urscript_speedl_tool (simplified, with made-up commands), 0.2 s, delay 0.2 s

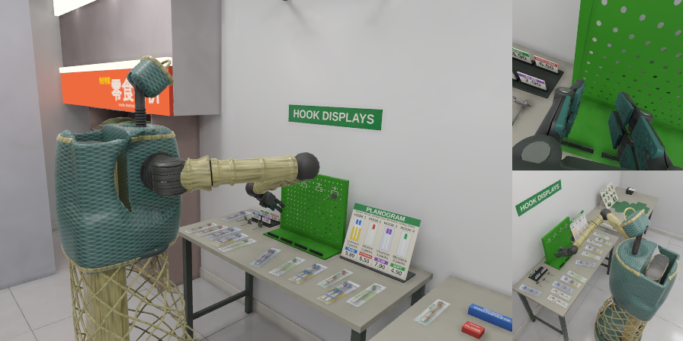R 128 625 1985, 57 60 56, 72 -3 -69, 45. Base. Camera 798, 0 21 98, 100 -2 0

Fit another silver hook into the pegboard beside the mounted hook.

speedl(in_tool([-0.082, -0.237, 0.085, 0.08, -0.74, -0.02]), a=5)
rq_move(153)
set_base([0.000, 0.000, 0.00])
